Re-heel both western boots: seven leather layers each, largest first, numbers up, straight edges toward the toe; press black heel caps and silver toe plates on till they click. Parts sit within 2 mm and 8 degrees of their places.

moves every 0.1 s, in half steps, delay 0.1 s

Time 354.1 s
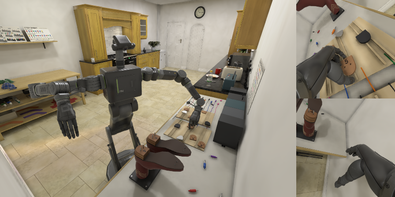C526 R404612394500600500554500416096t515488623i521606624m504606625r487607622l472604602e324582453 L596687498499600500559500581049t515497624i515409625m506457574r490460566l479461560e574592562

Lt500488500i500513500
Lt500490500i500506500
Lt500499500i500503500
Lt500495500i500507500m500500498r500500498l500500498
Lt500493500i501510500m500500497r500500497l501500497
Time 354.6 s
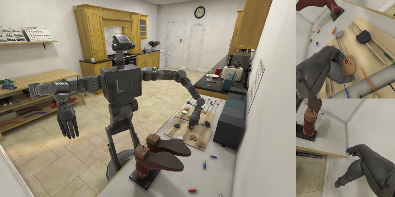C526 R404612394500600500554500416096t515488623i521606624m504606625r487607622l472604602e324582453 L596687498499600500559500581038t515490625i515417625m506457574r490460566l479461560e574592562

Lm500500497
L500488497500498500500t501491499i501509499m500500497r500500497l501499497
L497468494m500500497r500500497
L481448479500490500500m500500497l500500498
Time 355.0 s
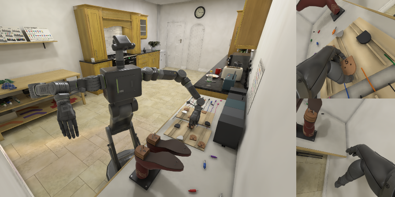C526 R404612394500600500554500416096t515488623i521606624m504606625r487607622l472604602e324582453 L596686498500600500558500581037t515490625i515419626m506457570r491460562l479460556e574592562

L455436454500478500500m500500497r500500497l500500498
L437434435500466500500
L429436427500462500500t500491500m500500497r500499497l500499498
L426438424499460501500
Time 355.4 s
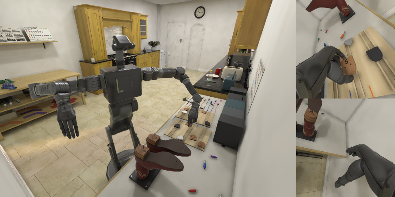C526 R404612394500600500554500416096t515488623i521606624m504606625r487607622l472604602e324582453 L587673488500600500543500590037t516490624i515419625m506456567r491460559l479460554e573586568

L430442425499462501500m500500497r499499498l500499498
L434446430499464501500
L437448432500464500500
L437448435501464501500m500499499r500498499e513498466
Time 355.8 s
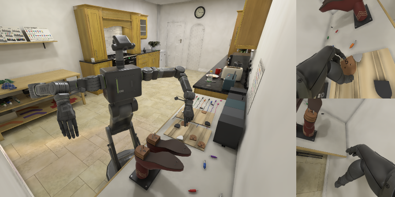C526 R404612394500600500554500416096t515488623i521606624m504606625r487607622l472604602e324582453 L572661473500600499518501598037t516490624i515419625m506456564r490459557l478459552e573584569

L436448434500464503500e517496453
L432444427499462501500
L426440421500458500500
L421434417500454500500
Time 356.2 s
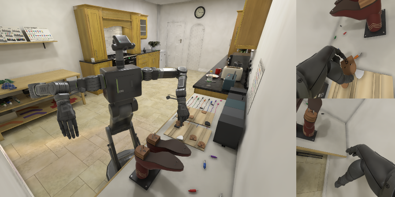C526 R404612394500600500554500416096t515488623i521606624m504606625r487607622l472604602e324582453 L557650459500600499491501600038t516490624i515419625m506456563r490457556l478458551e576584560

L421432414500454500500
L420432413500454500500
L419434414500454500500e486486332
L417432416500454500500e469470330
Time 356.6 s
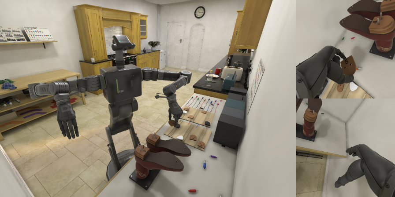C526 R404612394500600500554500416096t515488623i521606624m504606625r487607622l472604602e324582453 L538634439500600499455501589038t516490624i515419625m506456563r490457556l478458551e578584523

L417434416500456500500
L414448413500454500500
L410464412500452500500
L414486416500454500500e397474364
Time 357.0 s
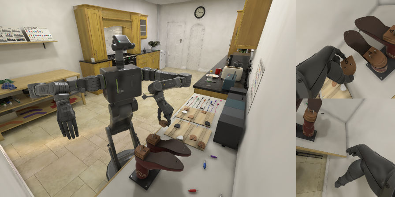C526 R404612394500600500554500416096t515488623i521606624m504606625r487607622l472604602e324582453 L522624423500600499431501573038t516490624i515419625m506456563r490457556l478458551e569580497

L424502426500460500500e397456391
L452522452499474499500e428462434
L477534478499486499500e458490466
L496524496
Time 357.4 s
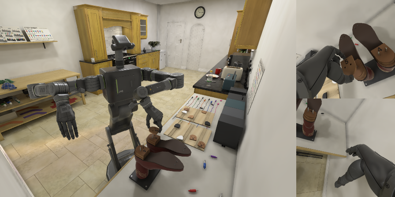C526 R403612393500600500554500416096t515488623i521606624m504606625r487607622l472604602e324582453 L509626409501600500416501554038t516490624i515419625m506456563r490457556l478458551e549573474

hold
hold
hold
hold
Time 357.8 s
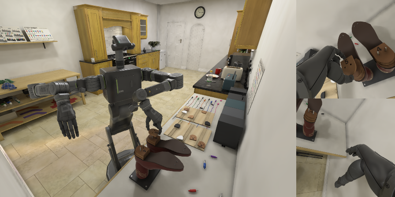C526 R404612394500600500554500416096t515488623i521606624m504606625r487607622l472604602e325582453 L509628409501600499415501553038t516490624i515419625m506456563r490457556l478458551e548574473

hold
hold
L503498506
hold
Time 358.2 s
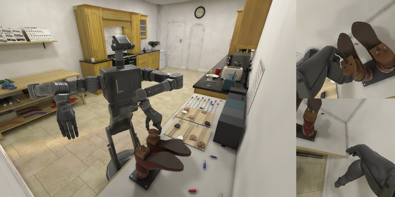C526 R403612393500600500554500416096t515488623i521606624m504606625r487607622l472604602e324582453 L508628409501600499415501553038t516490624i515419625m506456563r490457556l478458551e548574473

hold
hold
L503502500501500501500
L504506498
L503510500500502503500
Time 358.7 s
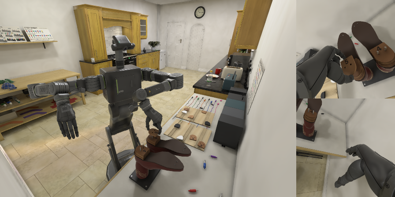C526 R404612394500600500554500416096t515488623i521606624m504606625r487607622l472604602e325582453 L509628409501600499415501553038t516490624i515419625m506456563r490457556l478458551e548574473

L503514503
L503518503
L501520501
L501520501
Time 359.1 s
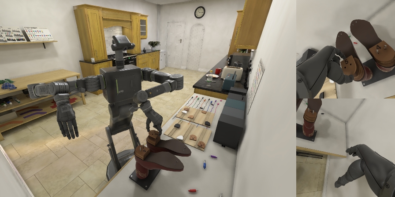C526 R404612394500600500554500416096t515488623i521606624m504606625r487607622l472604602e325582453 L509631409499600500416500554038t516490624i515419625m506456563r490457556l478458551e549576473

L500518503
L501510501
L501502501
hold
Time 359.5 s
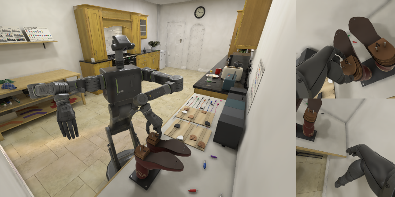C526 R404612393500600500554500416096t515488623i521606624m504606625r487607622l472604602e325582453 L509635409499600500416500554038t516490624i515419625m506456563r490457556l478458551e548578473

hold
Lt499495500i500504500
L501500501t500499500i500501500
Lt500501500i500499500
L501494501t500502500i500498500
